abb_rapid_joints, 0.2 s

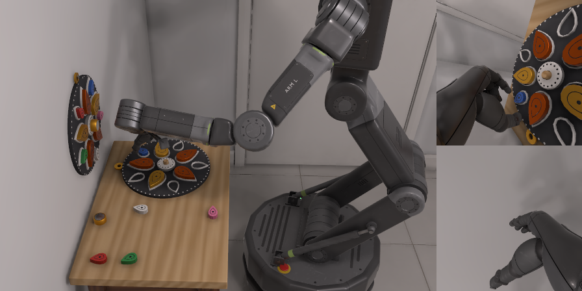R joints 87 36 -64 118 -158 73 -37, 549 -42 1312, 62 76 -19, 78 -61 11, 96, tips 15 -12 123, 21 106 124, 4 106 125, -13 107 122, -28 104 102. L joints 33 37 -15 66 82 -86 -117, 512 328 827, 40 -11 -91, 27 96 0, 26, tips 15 -19 124, 15 -75 126, 7 -44 72, -10 -42 63, -21 -40 56. Torso joints 335. Base. Camera 0 1349 1685, 21 -76 -61, -96 -27 0
T_ROB_R: MoveAbsJ [87.3,36.4,-64.1,118.1,-158.0,72.8,-37.1], vmax, fine, tool0;
T_ROB_R: g_MoveTo 96.0;
T_ROB_R: Set_thumb [15.0,-12.0,123.1];
T_ROB_R: Set_index [21.1,105.6,124.2];
T_ROB_R: Set_middle [4.0,106.3,125.3];
T_ROB_R: Set_ring [-12.5,106.7,121.6];
T_ROB_R: Set_little [-28.1,104.4,102.2];
T_ROB_L: MoveAbsJ [33.1,37.2,-14.9,66.4,81.9,-86.3,-116.8], vmax, fine, tool0;
T_ROB_L: g_MoveTo 25.7;
T_ROB_L: Set_thumb [14.9,-18.8,124.5];
T_ROB_L: Set_index [15.2,-75.0,125.5];
T_ROB_L: Set_middle [6.5,-44.0,71.7];
T_ROB_L: Set_ring [-9.7,-41.6,62.5];
T_ROB_L: Set_little [-21.4,-39.6,55.7];
Set_torso [334.7];
Set_base [0.0,0.0,0.0];

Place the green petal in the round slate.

T_ROB_L: MoveAbsJ [26.7,42.7,-8.5,70.3,84.3,-83.3,-112.8], vmax, fine, tool0;
T_ROB_L: g_MoveTo 26.4;
T_ROB_L: Set_thumb [15.0,-18.4,124.5];
T_ROB_L: Set_index [15.3,-74.8,125.5];
T_ROB_L: Set_middle [6.5,-44.1,73.2];
T_ROB_L: Set_ring [-9.8,-41.6,64.5];
T_ROB_L: Set_little [-20.6,-38.6,57.5];
Set_base [0.0,-0.2,0.0];
